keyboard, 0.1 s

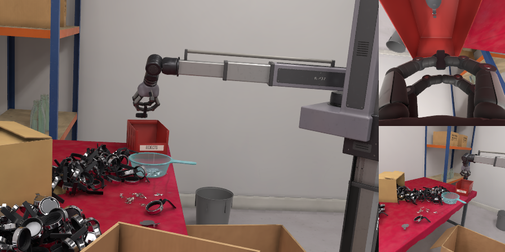R -178 411 2276, -18 86 48, -95 -1 -33, 8, tips 18 -13 130, 18 11 131, -18 6 130, -18 -5 130. Camera 606, 1 20 98, 100 -7 0

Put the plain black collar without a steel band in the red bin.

> d6 r1 i1 e1 x8
